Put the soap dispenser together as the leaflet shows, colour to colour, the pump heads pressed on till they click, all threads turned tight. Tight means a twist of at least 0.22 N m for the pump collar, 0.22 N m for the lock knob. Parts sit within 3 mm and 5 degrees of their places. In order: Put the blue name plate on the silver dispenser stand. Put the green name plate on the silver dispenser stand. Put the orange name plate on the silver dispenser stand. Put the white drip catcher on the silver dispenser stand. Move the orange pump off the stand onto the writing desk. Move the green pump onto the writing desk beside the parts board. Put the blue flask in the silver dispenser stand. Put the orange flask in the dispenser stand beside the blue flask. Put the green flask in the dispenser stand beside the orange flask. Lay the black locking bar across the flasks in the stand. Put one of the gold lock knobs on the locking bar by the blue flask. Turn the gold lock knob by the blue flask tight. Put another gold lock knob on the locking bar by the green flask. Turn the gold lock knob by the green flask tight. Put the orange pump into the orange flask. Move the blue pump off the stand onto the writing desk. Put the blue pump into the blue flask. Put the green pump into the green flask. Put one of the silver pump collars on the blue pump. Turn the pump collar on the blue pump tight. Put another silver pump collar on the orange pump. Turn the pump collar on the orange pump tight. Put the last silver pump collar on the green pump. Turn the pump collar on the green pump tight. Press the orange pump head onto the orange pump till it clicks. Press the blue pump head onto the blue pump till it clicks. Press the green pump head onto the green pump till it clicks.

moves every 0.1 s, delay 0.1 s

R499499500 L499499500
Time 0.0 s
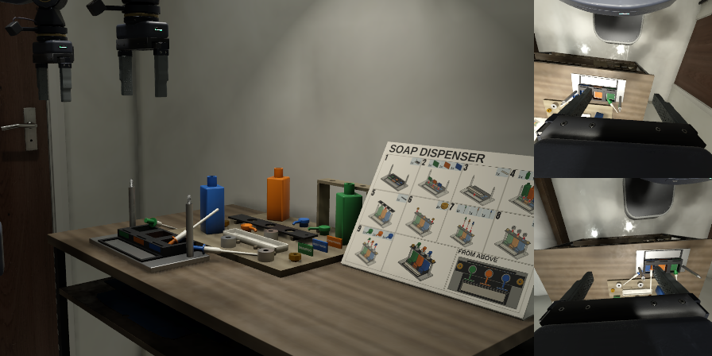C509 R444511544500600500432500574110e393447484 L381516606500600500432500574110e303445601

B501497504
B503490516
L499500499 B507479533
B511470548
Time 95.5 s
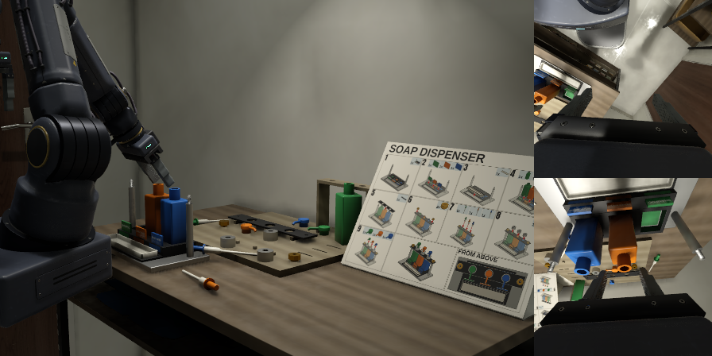C509 R441563614545582536437500577058e395457544 L341522611500600500407500537110e290455552

R553487498501507498500e527496505
R561494499501508498500
R563498499501508498500
R566499498501508497500
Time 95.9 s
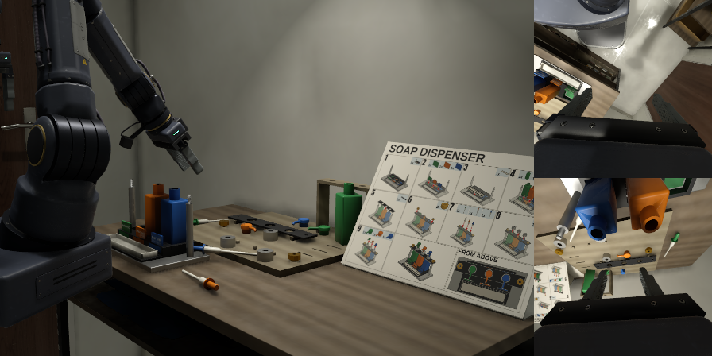C509 R461557614550580533444501583058e407455545 L341522611500600500407500537110e290455552

R565499498501508497500
R565498498502508497500
R566498498502508496500
R565499498502508496500
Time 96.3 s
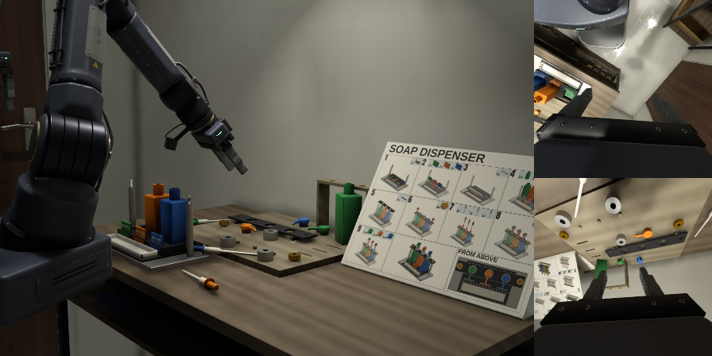C509 R488556614556578528454502589058e419458553 L341522611500600500407500537110e290455552

R565501498502508496500
R564504498502508497500
R563507499502508497500
R559513499502507497500
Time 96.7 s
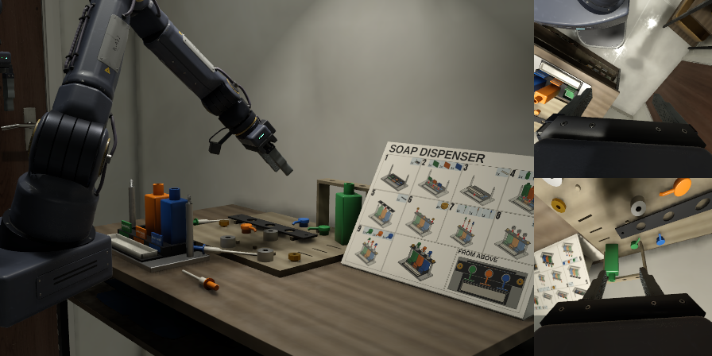C509 R515557614563575523464501593058e432464560 L341522611500600500407500537110e290455552

R554517500502506496500
R545519500502505497500
R534517502502503498500
R522513502
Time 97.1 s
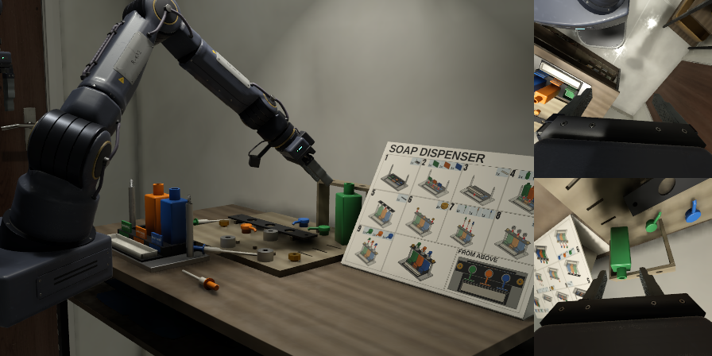C509 R538564614568571518473501596058e445475568 L341522611500600500407500537110e290455552

R512508501
R503503501
hold
hold
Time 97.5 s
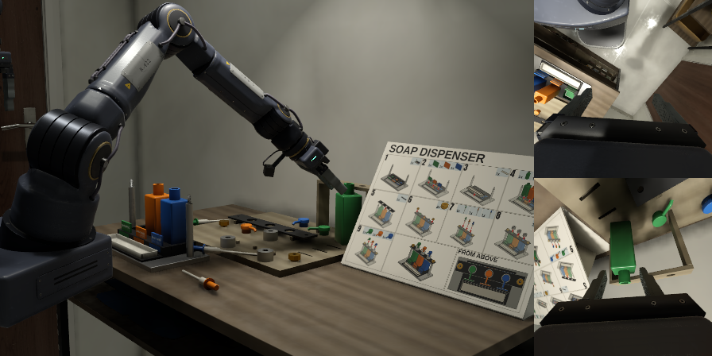C509 R544568614568571518474500597058e451480570 L341522611500600500407500537110e290455552

hold
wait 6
R500500500
R501501500
R502503500500501500500
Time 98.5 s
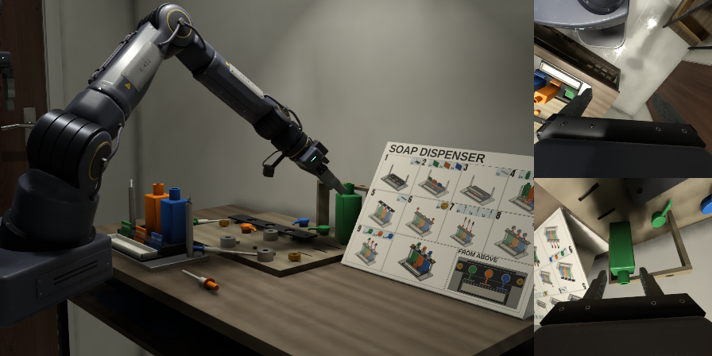C509 R544568615568571518474500597058e450480570 L341522611500600500407500537110e290455552

R503503500
R504503500
R504503500
R503504500
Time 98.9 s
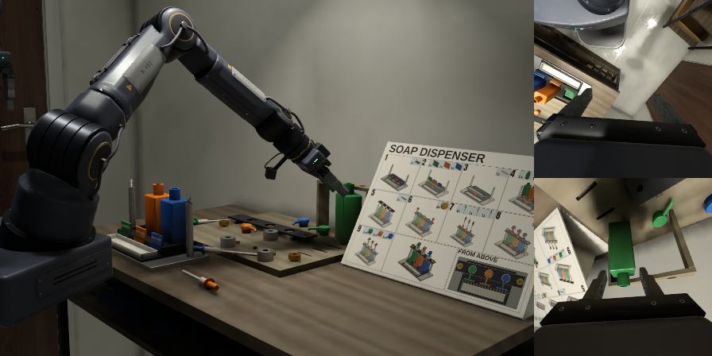C509 R546570615569571518475500597058e451481571 L341522611500600500407500537110e290455552

R503504500
R503503500
R503502500
R503503500
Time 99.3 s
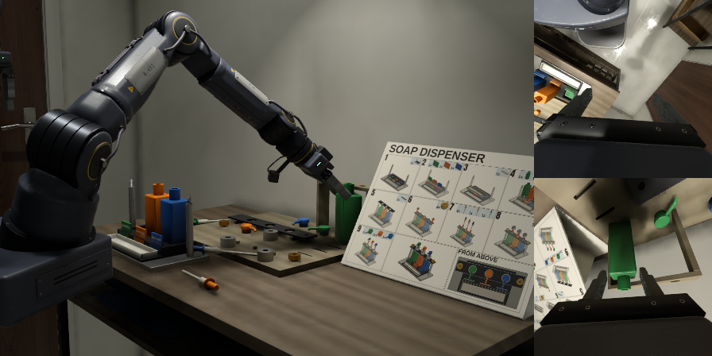C509 R547571615568571518475500597058e453483572 L341522611500600500407500537110e290455552

R503503500
R504503500
R504503501
R503503500
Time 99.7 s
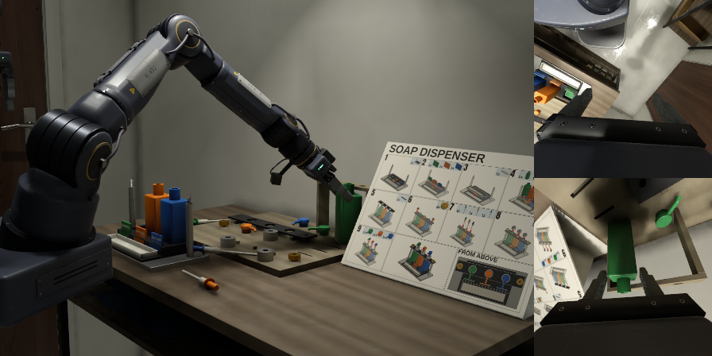C509 R549573616568571518475500597058e454485572 L341522611500600500407500537110e290455552

R503503500
R503503500
R503503500
R503503501
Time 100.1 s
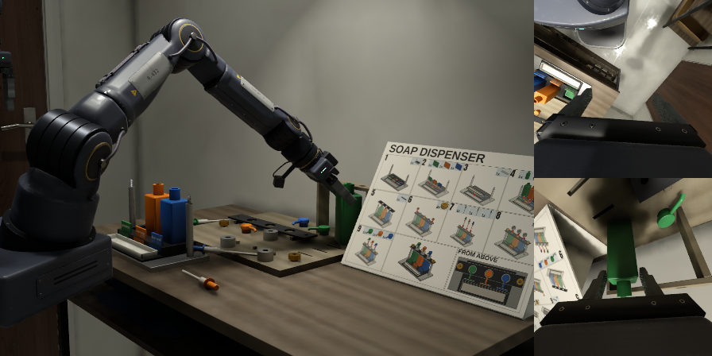C509 R550575616568571518475500597058e456487573 L341522611500600500407500537110e290455552

R504503500
R504503500
R503503500
R503503501
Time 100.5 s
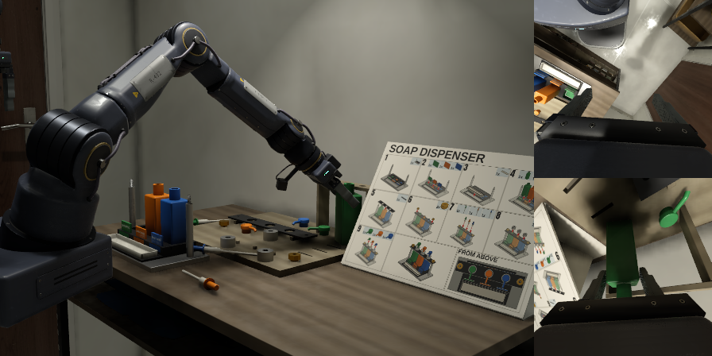C509 R552576617568571518475500597058e458488573 L341522611500600500407500537110e290455552

R503502500
R502501499
R501501499
hold
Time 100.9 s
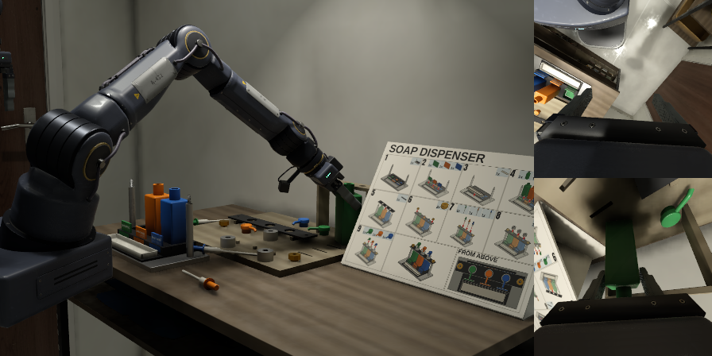C509 R553577617568571518475500597058e459490573 L341522611500600500407500537110e290455552

hold
hold
R499498500500500500487
hold
hold
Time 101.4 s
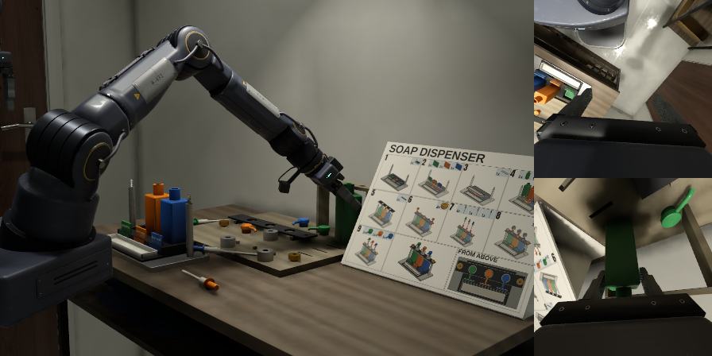C509 R553578617568571518475500597058e459490573 L341522611500600500407500537110e290455552

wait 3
R499499499500500500495
hold
hold
R497498497
R494495494
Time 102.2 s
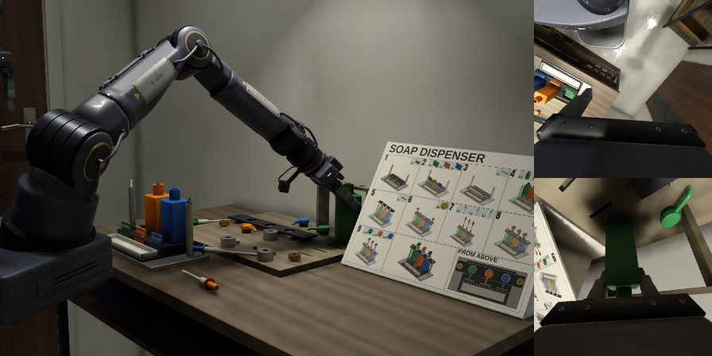C509 R553578617568571517475500597049e459490573 L341522611500600500407500537110e290455552

R487491489
R481487485
R473479484500499500500
R469470487500498500500
